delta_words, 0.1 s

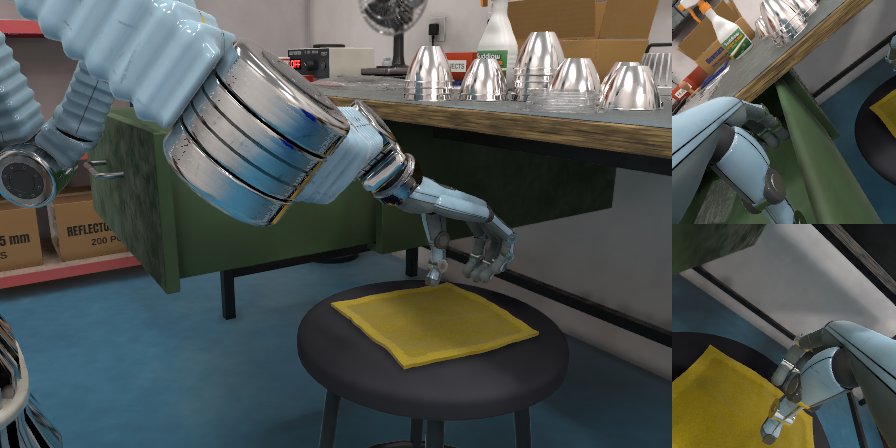R 159 273 752, -1 100 0, 91 1 41, 46, tips 16 52 128, 25 115 127, 6 115 127, -11 116 122, -27 118 106. L -121 115 885, 0 100 0, -83 0 -56, 108, tips 16 -23 126, 25 -155 127, 7 -155 127, -11 -156 122, -28 -156 103. Camera 820, 0 27 96, 100 1 0

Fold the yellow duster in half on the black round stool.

R right 4 down 3 away 7 tipaway 0 close 14t500512499i500498500m500496500r500498500l500498500 L up 1 tipaway 0
